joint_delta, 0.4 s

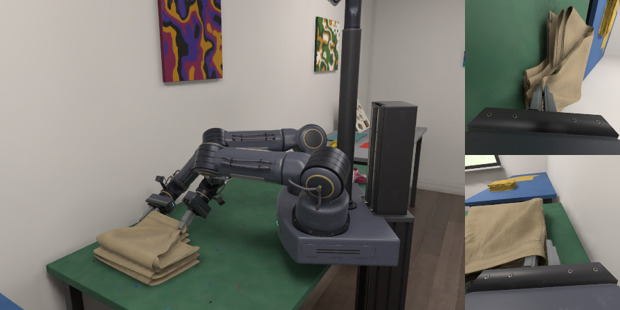R joints -10 93 -62 62 -54 -84 -132, 671 -116 852, 43 81 -39, 88 -47 0, 16. L joints -21 97 41 64 71 -100 -130, 516 -69 852, 47 59 -65, 41 51 76, 3. Torso joints 589. Base. Camera 210 1107 1416, 10 -97 -24, -100 -10 -2

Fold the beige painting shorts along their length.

R509491495519493479487499 L495505498489502496498502 B500500500
